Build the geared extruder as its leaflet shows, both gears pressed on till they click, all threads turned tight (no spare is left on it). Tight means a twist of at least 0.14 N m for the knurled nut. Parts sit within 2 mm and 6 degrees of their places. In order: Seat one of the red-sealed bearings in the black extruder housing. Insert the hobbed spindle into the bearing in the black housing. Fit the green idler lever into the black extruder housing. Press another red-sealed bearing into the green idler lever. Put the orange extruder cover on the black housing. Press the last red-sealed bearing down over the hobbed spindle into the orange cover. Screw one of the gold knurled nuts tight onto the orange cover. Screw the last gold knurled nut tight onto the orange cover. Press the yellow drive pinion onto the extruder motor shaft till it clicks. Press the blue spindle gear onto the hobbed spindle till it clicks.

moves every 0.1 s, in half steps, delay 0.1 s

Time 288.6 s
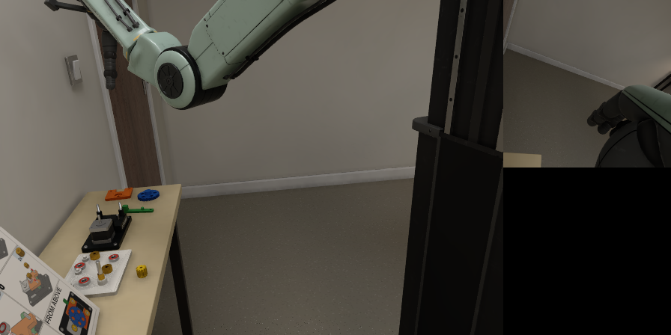C522 R425534487499600503542498591115t519487648i527625649m505626650r484626645e474526413

hold
B498500497
B493500491
B486500481
B478501472
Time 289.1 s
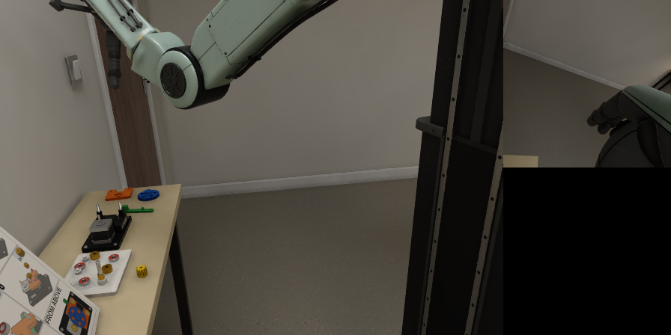C522 R428534490499600503544497590115t519487648i527625649m505626650r484626645e475526415

R508498505 B471501463
B466501457
R504498500 B461502451
B457502445
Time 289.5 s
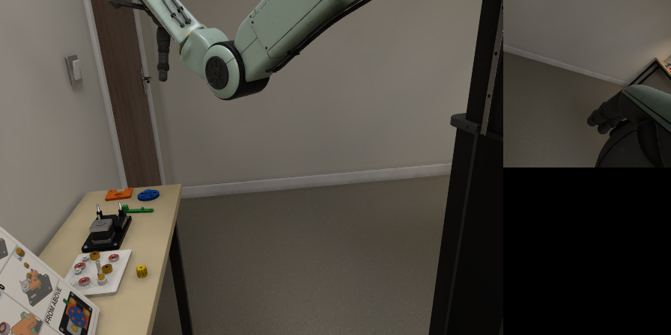C522 R463534511500600503556498583115t519487648i527625649m505626650r484626645e499526431

B454502442
R504498500 B452503439
B451503436
B451503437
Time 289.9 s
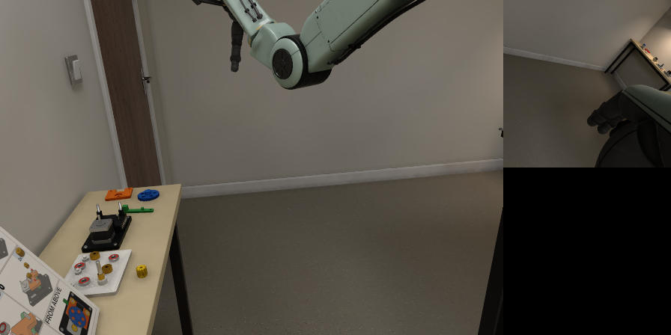C522 R507534530500600503569498572115t519487648i527625649m505626650r484626645e524526442

B452503440
B454503442
B457503446
B461502452
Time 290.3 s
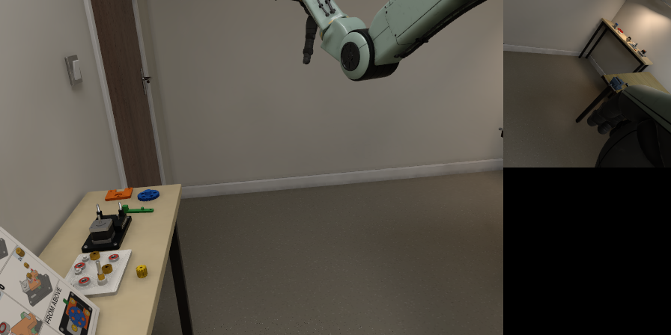C522 R565534541500600503583498556115t519487648i527625649m505626650r484626645e568526453

B467502459
R495500498 B472501465
B478501473
R493502498 B485501481
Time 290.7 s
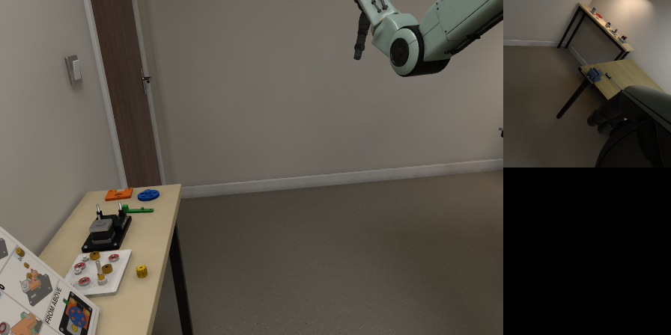C522 R596534542500600503589498546115t519487648i527625649m505626650r484626645e590526454

B493501489
R492500501 B500501495
R492500501 B509501493
B518500485
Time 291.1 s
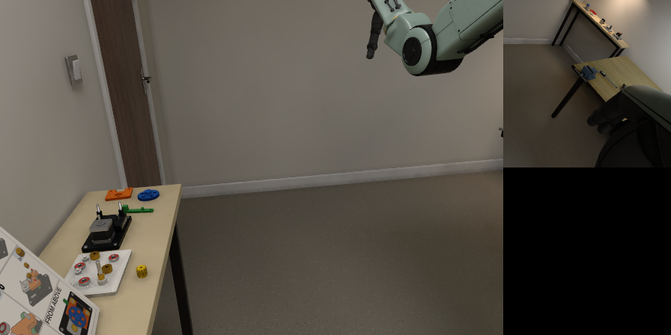C522 R600534542501600503589498545115t519487648i527625649m505626650r484626645e593526454

B527500475
R501502502 B535499468
B542499463
B549498460
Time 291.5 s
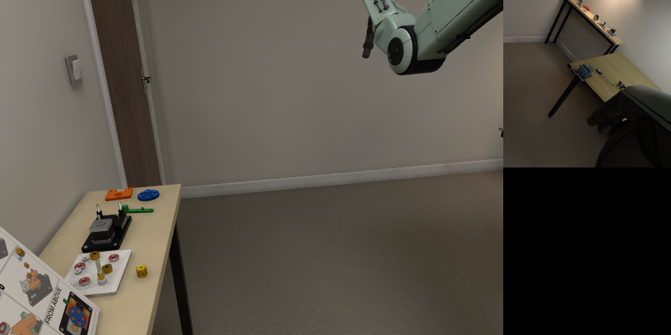C522 R601534551501600503593498537115t519487648i527625649m505626650r484626645e585526464

B554498456
B557498454
B558497453
R503500501 B559497451
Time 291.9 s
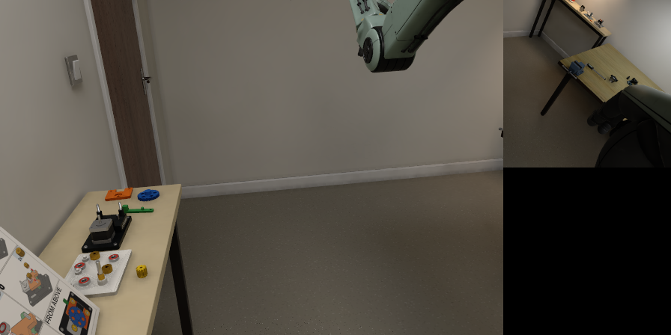C522 R602534562502600503596498526115t519487648i527625649m505626650r484626645e578526476

B558497454
B555497457
B551497460
R500500500 B546498465
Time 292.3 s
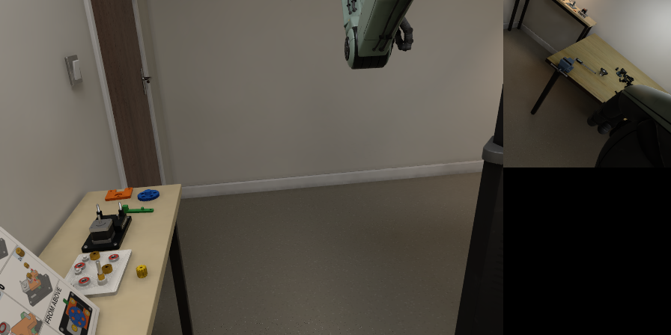C522 R607534576502600502599498512115t519487648i527625649m505626650r484626645e571526493

B540498471
B533498476
B524499483
R499498496 B514499491
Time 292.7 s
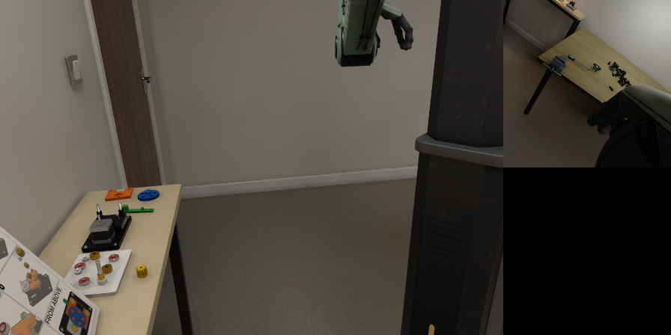C522 R611534585502600502600498502115t519487648i527625649m505626650r484626645e567526508

hold
hold
hold
hold
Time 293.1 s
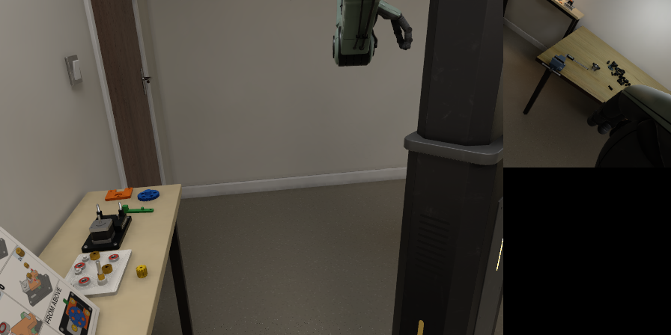C522 R611534585502600502600498502115t519487648i527625649m505626650r484626645e566526509

hold
hold
hold
hold
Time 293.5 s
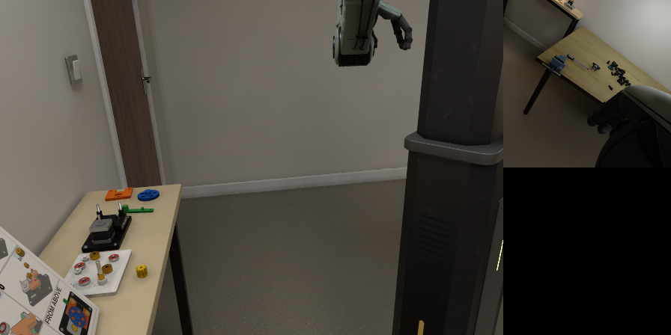C522 R611534585502600502600498502115t519487648i527625649m505626650r484626645e566526509

hold
Ri499500500m500492500r500498500
Ri496500500m500469494r500477500
Ri494500500m501441472r501439484
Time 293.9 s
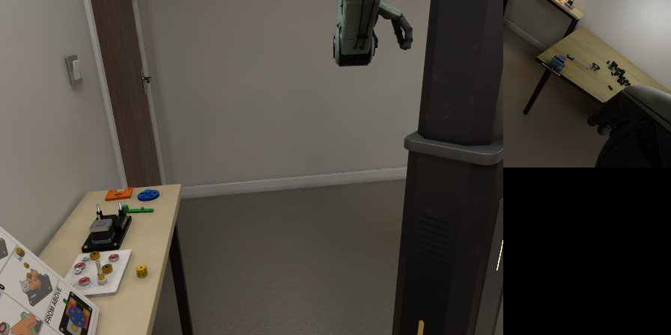C522 R611534585502600502600498502112t519487648i526625649m505612649r484618646e566526509

Ri494500499m502441447r502429448
Rm502465455r502455439
Rr502487456
Rm501498494r501499484
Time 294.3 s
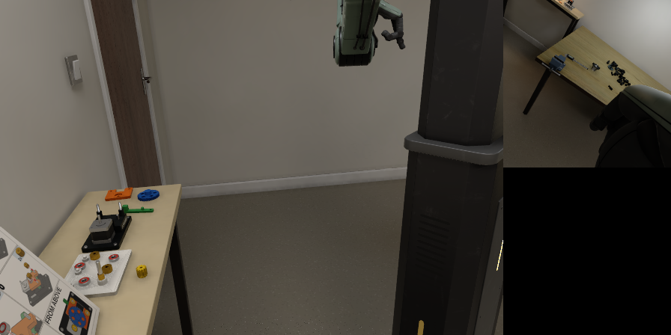C522 R611534585502600502600498502081t520487647i520620650m507553596r486549585e566526509

Rm501499493r501500495
R494502502500498500500t500501500i499500500
R469508508498490501500t500505501i500496500r500500499
R437516515496480501500t500508501i500493500
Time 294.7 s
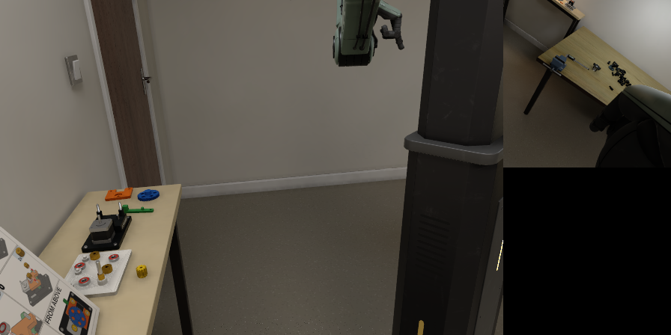C522 R610535585502600502600498504079t520488648i519619650m508552590r487549580e566526509

R412522523496472501500t500510501i500491500
R400524523496466501500t500510500i500491499
R396526520494466502500t500510500i500490500
R397526516494466502500t500510500i500490495
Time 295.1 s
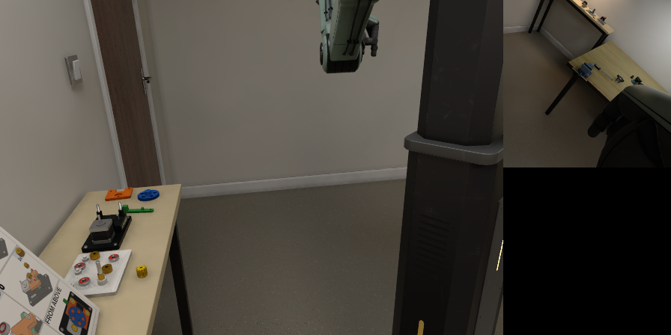C522 R587540590501600498596500529057t520502649i520605650m508552590r487548580e555531507

R397524511496466501500t500509499i500490490
R393522507496466501500t500510493i501491485
R392520503496466501500t501511485i502492486
R392522498496466501500t502510482i502492491
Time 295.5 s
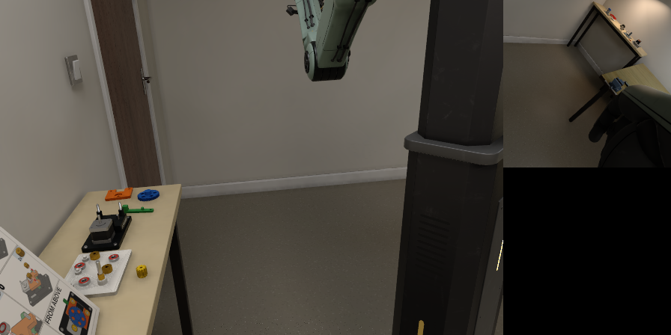C522 R566545592502600495586501551038t520515645i521592636m508552590r487548580e547534504

R395520493494466502500t502508487i502491496
R395518489494466502500t501508494i501497499
R394518485496466501500t500509498i500497500
R395518482496466501500t499500502i500497499
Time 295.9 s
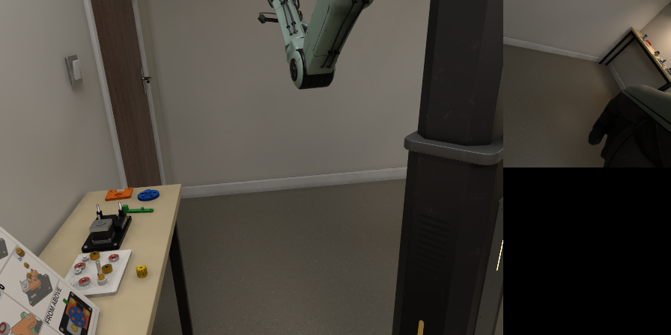C522 R542549590503600492570504571023t522526629i523584630m508552590r487548580e538537500

R395518476496464501500t500508498i502485495m500500497r500500498
R395518472496464501500t500500499i500498500m499500500r500500501
R398516468496466501500t501502499i500502502m500500501r500500501
R399516466498466501500i499506503
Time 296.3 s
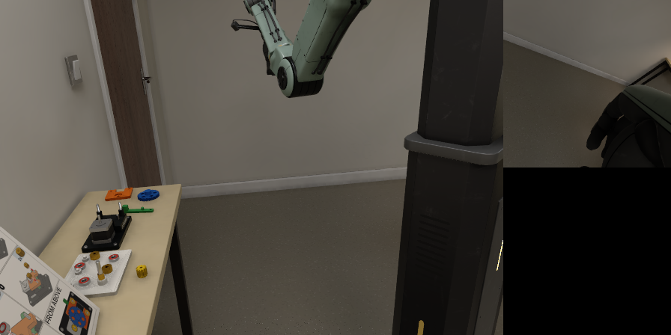C522 R516554583506599490545506589016t522531628i523579630m508552589r487548580e528542492

R399516459498464501500
R401514454498464501500
R404514451496466501500
R407514448496466501500
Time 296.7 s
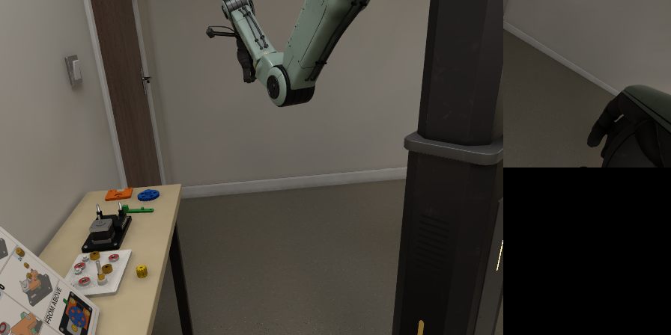C522 R496557574509599491522507597016t523531628i523581631m508552590r487548580e522545486

R408516445498464501500
R410514443498464501500
R412514437497464499500
R415514434499464498500
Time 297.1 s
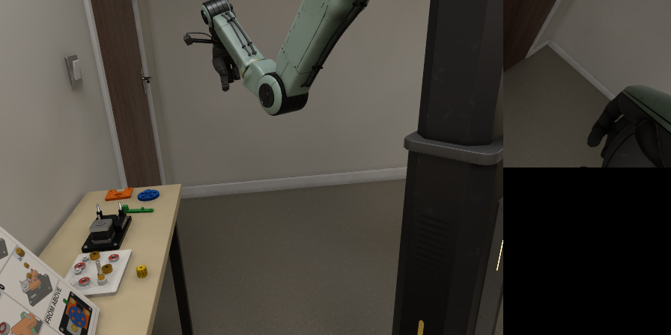C522 R473561559513599492491509599016t523531628i523581631m508552590r487548580e516548476

R417514429500464500500
R422516425498464501500
R426514423498462501500
R427516421500462500500
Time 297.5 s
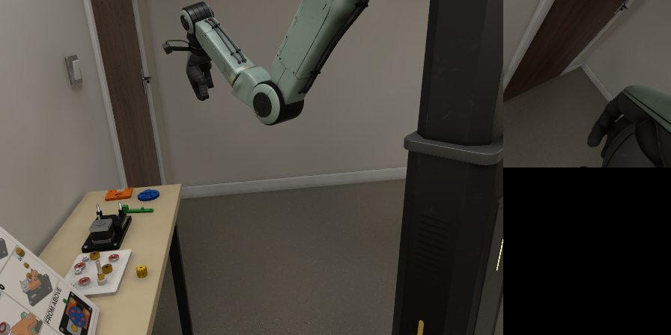C522 R456564543515599497463509592016t523531628i523581631m508552590r487548580e512552468

R430514418500464500500
R436516415500464500500
R439516412500462500500
R442516411500464500500
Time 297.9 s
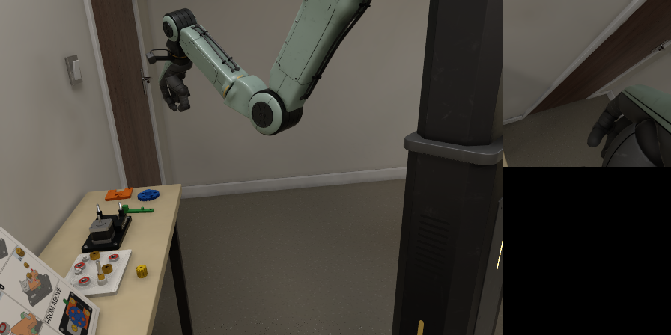C522 R441567524517599502438509578016t523531628i523581631m508552590r487548580e511555458

R447518411500464500500
R451518410500464500500
R455518406501464502500
R459518404501462502500
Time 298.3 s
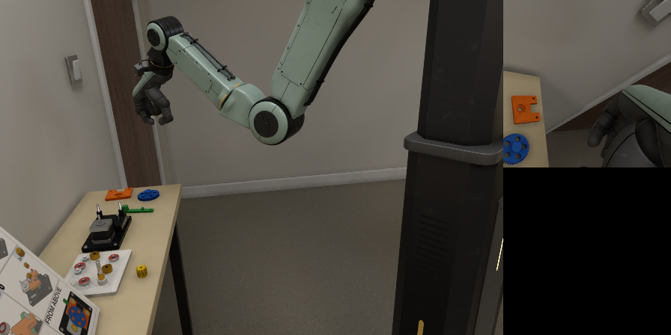C522 R429571503515598508419508558016t523531628i523581631m508552590r487548580e512557450

R465520402501462502500
R467520403503464501500
R471522402503464501500
R477522402501464502500
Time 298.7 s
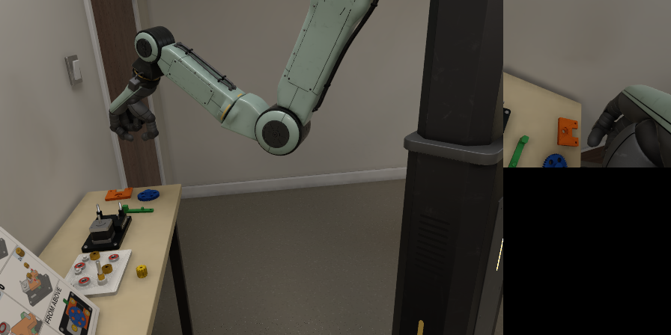C522 R422576481512598515405506532016t523531628i523581631m508552590r487548580e515560441

R481524400501464502500
R485524399501464502500
R489526399501464502500
R494528400501464504500
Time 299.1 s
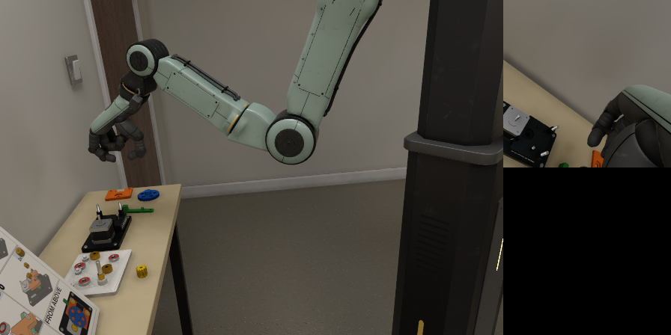C522 R419580461507598519400505508016t523531628i523581631m508552590r487548580e518562436

R500528399501464504500
R505528400501466504500
R507530401501466504500
R512532403501466504500
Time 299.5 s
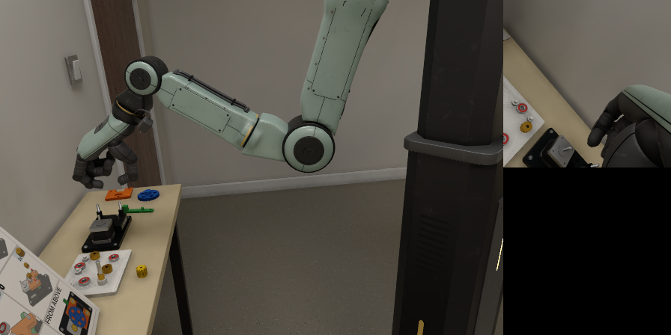C522 R419587438499598522402503480016t523531628i523581631m508552590r487548580e525565430

R517530410500468504500
R518526423500472504500
R516522440499478503500
R512516459499484503500
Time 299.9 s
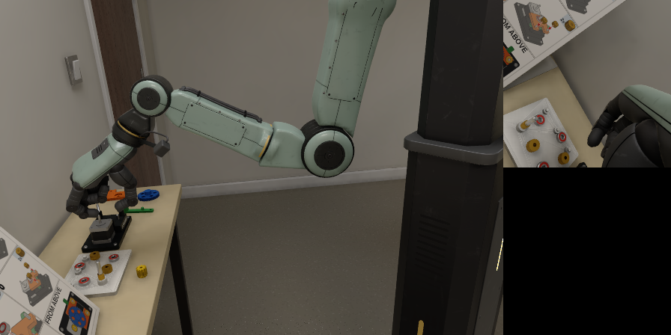C522 R422593420491597522409501458016t523531628i523581631m508552590r487548580e532566427

R505510479
hold
hold
hold
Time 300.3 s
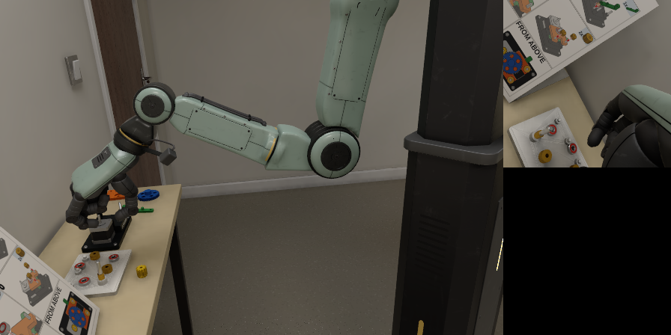C522 R423595415489597522411500454016t523531628i523581631m508552590r487548580e535567427

R495528510497498503500
R490558519496498506500
R487578522497500503500
R485582523500502500500
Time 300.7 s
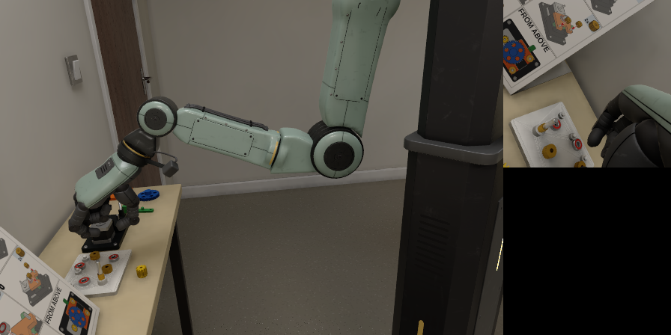C522 R421603418487597519412497453016t523531628i523581631m508552590r487548580e537567427

R488568520503502497500
R490550514503502497500
R494526507
hold
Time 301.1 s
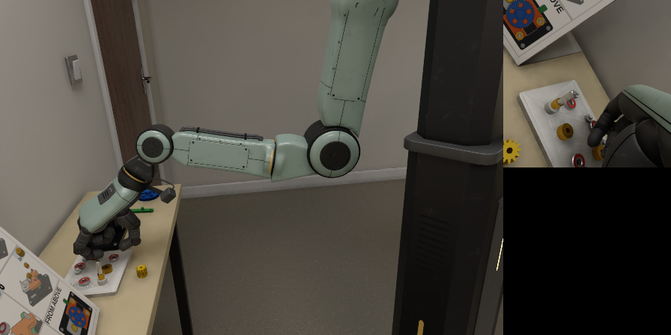C522 R419617422489597521411500454016t523531628i523581631m508552590r487548580e536567428

hold
hold
hold
R500504500
R500506500502502499500
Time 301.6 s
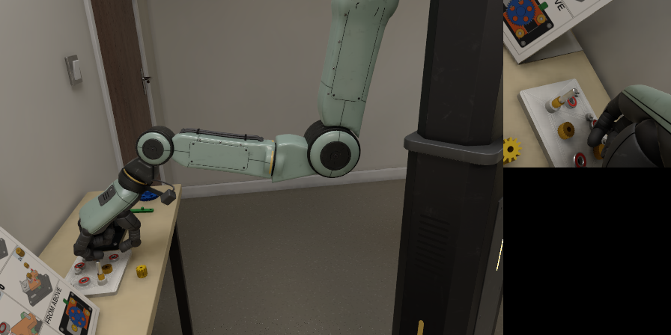C522 R419617422489597521411499454016t523531628i523581631m508552590r487548580e536567428

R502508499
R500510500500500500500
R500512500
R500510500
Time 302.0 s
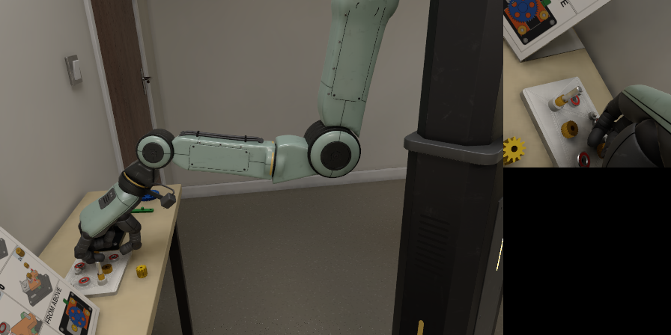C522 R419619422489597521411500455016t523531628i523581631m508552590r487548580e536567428

R500510500
R501510502
R503514501
R500500500i500501501 B500500500
